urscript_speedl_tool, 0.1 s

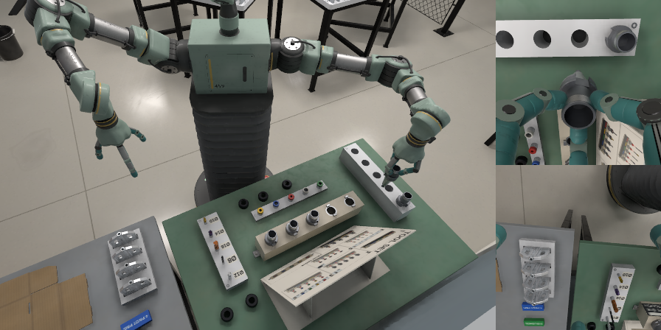R -384 726 572, 0 100 0, 100 0 3, 142, tips 0 -82 147, 71 41 147, -71 41 147. L 517 813 584, 0 100 0, 83 0 -56, 25, tips 0 21 146, 18 -10 146, -17 -9 146. Base. Camera 1044, 1 80 59, 100 -1 0

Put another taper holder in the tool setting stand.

speedl(in_tool([0.000, 0.000, 0.000, 0.00, 0.00, 0.00]), a=5) # right
rq_move(0) # right
set_thumb([0.000, 0.000, 0.000]) # right
set_index([0.000, 0.000, 0.000]) # right
set_middle([0.000, 0.000, 0.000]) # right
speedl(in_tool([-0.206, -0.078, 0.021, 0.02, 0.01, 1.28]), a=5) # left
rq_move(236) # left
set_thumb([0.000, 0.000, 0.000]) # left
set_index([0.000, 0.000, 0.000]) # left
set_middle([0.000, 0.000, 0.000]) # left
set_base([0.000, 0.000, 0.00])
